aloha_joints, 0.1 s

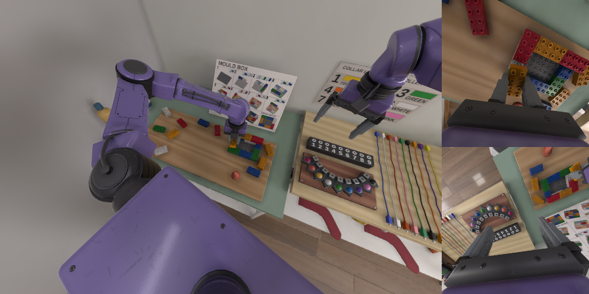R joints 136 10 49 77 114 94 -164, 538 -56 355, 0 0 -100, 0 100 0, 94. L joints 99 55 60 111 -70 -81 -74, 457 238 93, -1 1 -100, 47 -88 -1, 31. Torso joints 758. Base. Head 38 59. Camera 104 42 700, 40 31 -86, 61 -79 0
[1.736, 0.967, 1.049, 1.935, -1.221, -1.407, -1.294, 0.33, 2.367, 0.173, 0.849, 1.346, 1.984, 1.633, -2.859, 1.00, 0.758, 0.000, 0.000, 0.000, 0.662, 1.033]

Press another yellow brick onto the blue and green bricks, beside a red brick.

[1.690, 0.737, 1.112, 1.771, -1.159, -1.403, -1.343, 0.22, 2.365, 0.174, 0.849, 1.347, 1.984, 1.631, -2.857, 1.00, 0.759, 0.000, 0.000, 0.000, 0.662, 1.033]
